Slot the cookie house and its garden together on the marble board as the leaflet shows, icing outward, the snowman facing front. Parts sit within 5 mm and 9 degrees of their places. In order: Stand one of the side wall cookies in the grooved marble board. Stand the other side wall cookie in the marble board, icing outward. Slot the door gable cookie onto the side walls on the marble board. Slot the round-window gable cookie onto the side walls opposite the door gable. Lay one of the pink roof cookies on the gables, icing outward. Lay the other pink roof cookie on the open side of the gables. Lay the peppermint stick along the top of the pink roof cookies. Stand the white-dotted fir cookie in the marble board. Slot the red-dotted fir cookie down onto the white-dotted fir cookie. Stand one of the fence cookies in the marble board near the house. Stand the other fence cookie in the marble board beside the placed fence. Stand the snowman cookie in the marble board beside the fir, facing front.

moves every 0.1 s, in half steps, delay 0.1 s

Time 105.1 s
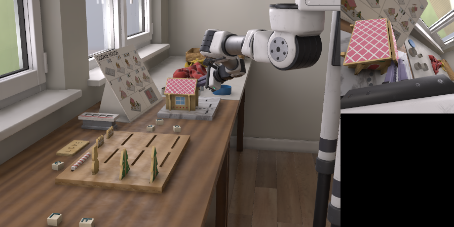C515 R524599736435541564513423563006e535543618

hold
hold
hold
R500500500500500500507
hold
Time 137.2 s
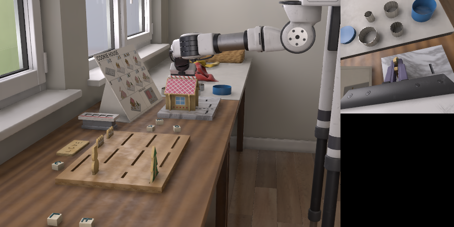C515 R513609777513579560598499480007e518548654

R500512500
R499508502
R499506502503500499500
R498504499510500499500
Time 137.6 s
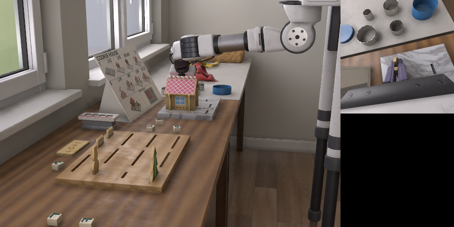C515 R513612778513578561598499480007e518550654

R499502494518500497500
R499500494518500497500
R500500496514500497500
R499500497508500498500
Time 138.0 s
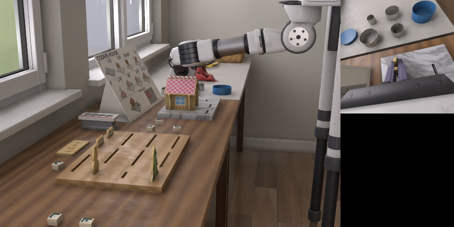C515 R513612776514571569598500480007e517554648

hold
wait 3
R500502500
R500504500
R500508500
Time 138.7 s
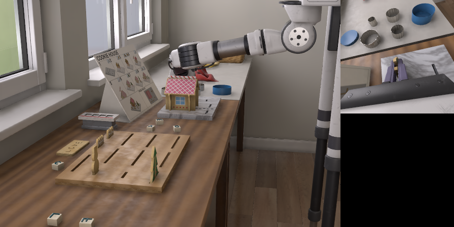C515 R513612776514570570598500480007e517555647

R500510500
R501508498
R501506498
R501504498
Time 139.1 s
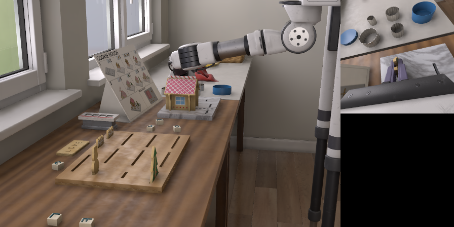C515 R513614776514570570598500480007e517556647

hold
hold
R500502500500500500503
hold
hold
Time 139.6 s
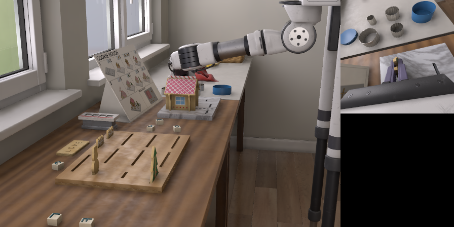C515 R513614776514569571598500480007e517556647

hold
hold
hold
R500498500500500500506
hold
